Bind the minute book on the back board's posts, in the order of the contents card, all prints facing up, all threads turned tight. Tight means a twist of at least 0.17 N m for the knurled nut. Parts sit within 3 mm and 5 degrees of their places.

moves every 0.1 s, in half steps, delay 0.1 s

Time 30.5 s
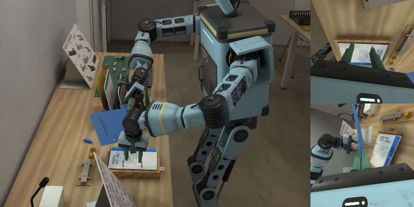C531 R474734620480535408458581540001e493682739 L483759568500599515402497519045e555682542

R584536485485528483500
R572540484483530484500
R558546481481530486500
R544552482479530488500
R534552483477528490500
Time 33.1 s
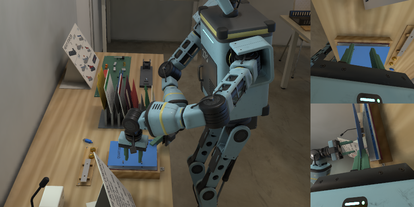C531 R501770606437513423501599516001e524731717 L483759568500599515402497519045e555682542

R500512500
R500504500502500500500
hold
hold
R500498500500500500518
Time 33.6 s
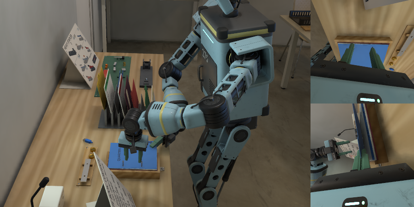C531 R501772606437515424500598519001e524731717 L483759568500599515402497519045e555682542

hold
hold
hold
R502500500
R516500501e500500498
R536500505e506504501
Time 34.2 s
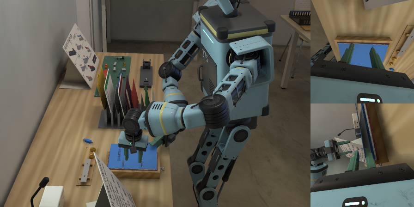C531 R501772606437515424500598519019e524731717 L483759568500599515402497519045e555682542

R555498509e514512505
R563494512500498500500
R547476514504492502500
R517454516507484507500
R488436517509476509500e434452538
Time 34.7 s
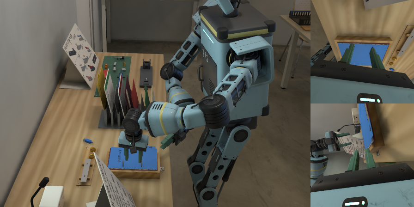C531 R513771608438515423500598520019e525733720 L483759568500599515402497519045e555682542

R472426518511472511500e418430543
R458420520513468513500e413412549
R450418526513468513500e419398553
R443420533513468513500e429386556
R441428537515468513500
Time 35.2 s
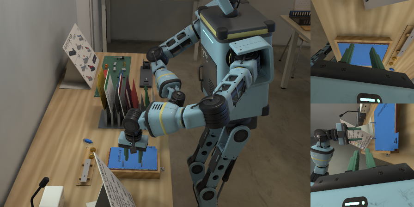C531 R506749615459520411483594529019e505713732 L483759568500599515402497519045e555682542

R436436545517468514500
R434440548515468515500
R433444554515468515500
R432450560517470518500
R432456566518472520500
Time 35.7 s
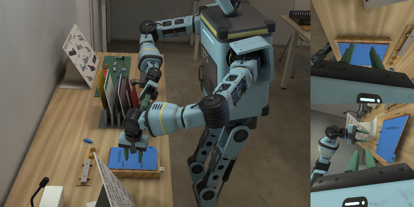C531 R491733626481528406463587533019e494685749 L483759568500599515402497519045e555682542

R432462570518474520500
R435466575518474520500
R437468579518474520500
R439470581518474520500
R440472585516472520500
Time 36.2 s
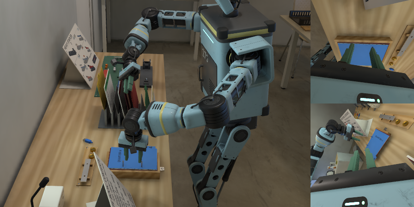C531 R471721647500543410438570534019e497674765 L483759568500599515402497519045e555682542

R446476588516472520500
R448480590516472520500
R450480592514472521500
R453482596514474521500
R457484599514474521500
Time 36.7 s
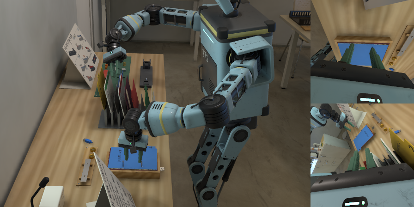C531 R457714669512556418419554525019e500671773 L483759568500599515402497519045e555682542

R459486601514474521500e505480512
R463490603512476521500e505482512
R467494602512478519500e507488513
R469500600510480519500e507492513
R474508592509484517500
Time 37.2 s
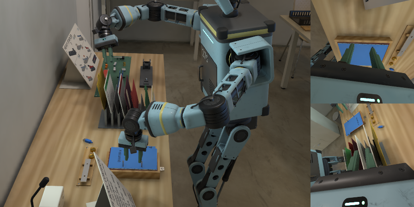C531 R446710697517568429406534510019e502667777 L483759568500599515402497519045e555682542

R481516575507488513500
R489522555505490510500
R500538526
R506544501
R507530493
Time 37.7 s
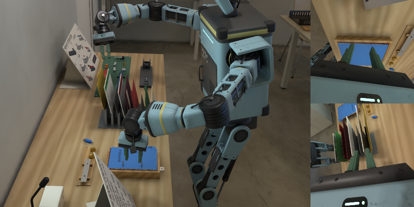C531 R440714718516574435402521499019e503668780 L483759568500599515402497519045e555682542

hold
hold
hold
R503520488
R508540475
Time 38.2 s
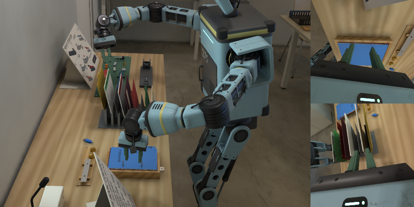C531 R442719717517575435402521499019e504670781 L483759568500599515402497519045e555682542

R513552467
R511550467
R508538475
R505524484
R503512492
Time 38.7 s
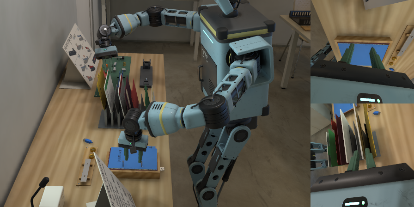C531 R444731710517575436402521499019e503675778 L483759568500599515402497519045e555682542

hold
hold
R500500500502500500481
hold
R500500500500500500500
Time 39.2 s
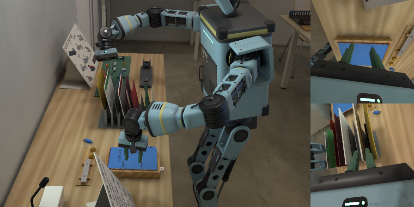C531 R444732709517575436402521499019e502676778 L483759568500599515402497519045e555682542

hold
R500496500
R498480498
R495456493e498474498
R494436477e493464489
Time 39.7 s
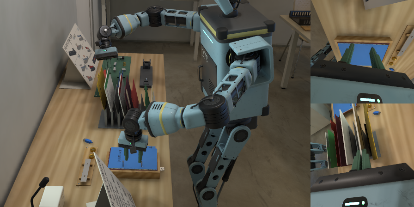C531 R444729708516575436402521499004e502675778 L483759568500599515402497519045e555682542

R494428459498500500500
R495434447496504498500
R493440441490508497500
R494452433486510497500
R494462429484514495500
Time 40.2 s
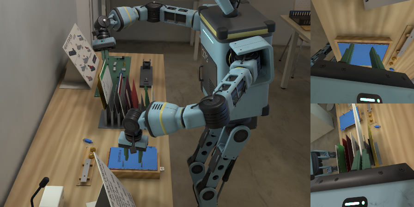C531 R442713697515573433402522501004e500667773 L483759568500599515402497519045e555682542

R493470423482518494500
R493476421480520494500
R493484417479520492500
R493490417477522492500e492512479
R495496415475526492500e494514481
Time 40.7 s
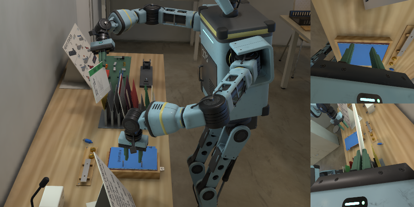C531 R440706676507560421405529513004e497669767 L483759568500599515402497519045e555682542

R499500418477528490500e494522479
R503504416477528488500e494526475
R503512418477528488500e492526473
R509518418477528490500
R515522421479528488500
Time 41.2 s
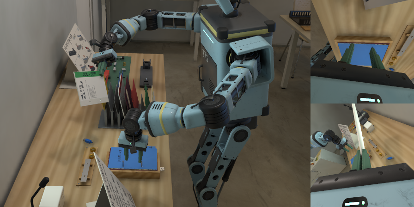C531 R440707651488540409416544531004e495674760 L483759568500599515402497519045e555682542

R521524426479528488500
R526532428479528486500
R534538433481528484500
R542538437481526484500
R551542444481526484500
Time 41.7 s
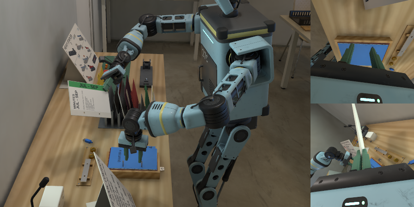C531 R446715632469527409431560541004e493678750 L483759568500599515402497519045e555682542

R559550449483528482500
R566548458486528481500
R573552464486526479500
R581552469484524479500
R589548474482522478500
